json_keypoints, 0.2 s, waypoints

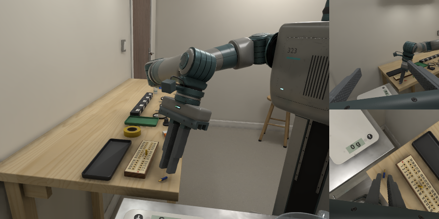R 610 10 36, 30 7 -95, 23 -97 0, 17. L 505 320 295, 58 -81 -7, -82 -58 -1, 128. Camera 836 433 348, -42 -85 -32, -90 44 3
{"right": {"points": [574.6, 2.2, 150.0, 606.2, 28.2, 35.7, 614.6, -7.8, 35.8]}, "left": {"points": [435.9, 417.8, 303.8, 444.6, 277.4, 294.3, 565.5, 362.8, 296.4]}}

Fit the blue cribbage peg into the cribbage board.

{"right": {"points": [576.5, 2.1, 133.9, 608.2, 28.9, 19.8, 616.6, -7.1, 19.7]}, "left": {"points": [436.0, 417.6, 303.7, 444.8, 277.2, 294.1, 565.6, 362.6, 296.5]}}
